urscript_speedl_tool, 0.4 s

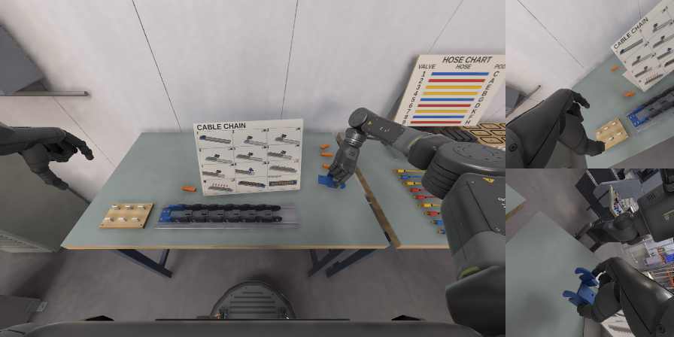R 316 514 416, -24 97 7, -26 1 -97, 34, tips 15 14 124, 16 80 125, 7 45 62, -10 43 56, -22 42 51. L -402 289 259, 0 100 1, 0 1 -100, 49, tips 15 -3 124, 15 -90 125, 6 -43 74, -10 -40 66, -21 -39 60. Base. Head 0 48. Camera 626, 0 74 67, 100 0 0

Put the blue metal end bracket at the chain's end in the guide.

speedl(in_tool([-0.055, 0.047, 0.008, -0.30, -0.02, -1.15]), a=5) # right
rq_move(206) # right
set_thumb([0.000, 0.000, 0.000]) # right
set_index([0.000, 0.000, 0.000]) # right
set_middle([0.000, 0.000, 0.000]) # right
set_ring([0.000, 0.000, 0.000]) # right
set_little([0.000, 0.000, 0.000]) # right
speedl(in_tool([-0.001, 0.000, 0.000, 0.00, 0.00, 0.00]), a=5) # left
rq_move(125) # left
set_thumb([0.000, 0.000, 0.000]) # left
set_index([0.000, 0.000, 0.000]) # left
set_middle([0.000, 0.000, 0.000]) # left
set_ring([0.000, 0.000, 0.000]) # left
set_little([0.000, 0.000, 0.000]) # left
set_base([0.000, 0.000, 0.000])
set_head([0.00, 0.00])
